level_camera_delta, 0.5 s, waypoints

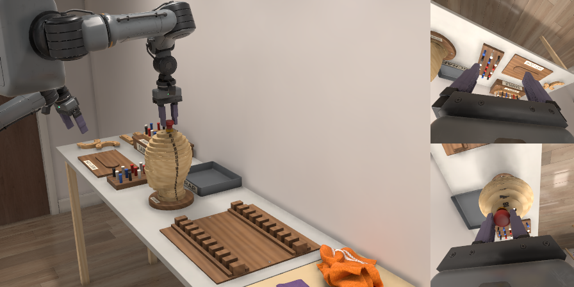R -188 517 1907, 0 100 0, -88 0 -47, 34. L -558 559 2035, 25 94 24, -70 0 71, 94. Base. Camera 818, -1 30 95, 100 4 0

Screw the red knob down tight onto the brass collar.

R500500501500623500466 L500500500 B500500500
